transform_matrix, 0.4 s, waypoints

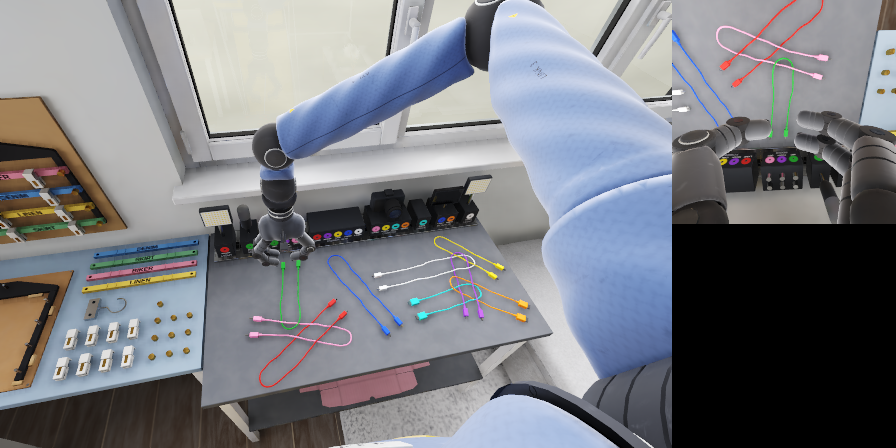R 668 3 218, -3 3 -100, 17 99 3, 28, tips 0 -26 159, 15 24 160, -15 24 160. Base. Head -16 49. Camera 134 41 960, 63 -21 -75, -28 -96 4
matrix: -0.985 0.169 -0.026 0.668 0.168 0.985 0.033 0.003 0.031 0.028 -0.999 0.218; gripper: 0.028; thumb: 0.000 -0.026 0.159; index: 0.015 0.024 0.160; middle: -0.015 0.024 0.160
base: 0.000 0.000 0.000
head: -0.284 0.851

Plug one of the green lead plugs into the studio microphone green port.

matrix: -0.986 0.166 -0.010 0.674 0.166 0.986 0.002 -0.003 0.010 0.000 -1.000 0.218; index: 0.015 0.024 0.161; middle: -0.015 0.024 0.161
